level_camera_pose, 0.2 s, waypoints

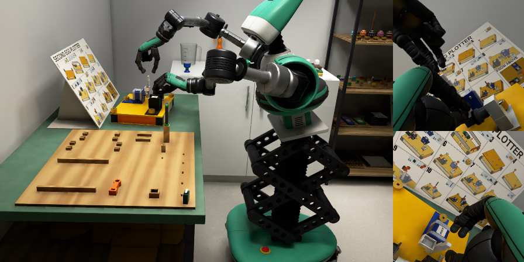R -182 346 1472, 1 100 2, -99 0 11, 26, tips 15 26 124, 23 67 126, 6 67 125, -10 41 65, -22 39 60. L -151 436 1477, -78 62 9, 62 78 -7, 0, tips 15 -41 124, 23 -49 125, 5 -48 124, -10 -41 61, -21 -40 55. Base. Camera 1378, 1 38 92, 100 -3 0
R455587618501600502401500511026t500500500i500500500m500500500r500500500l500500500 L462609619422562509562578493000t500500500i500500500m500500500r500500500l500500500 B500500500

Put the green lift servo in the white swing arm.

R455586619501600502401501511026t501500500m500500499r500500501 Lt500496499i500499500m500498501
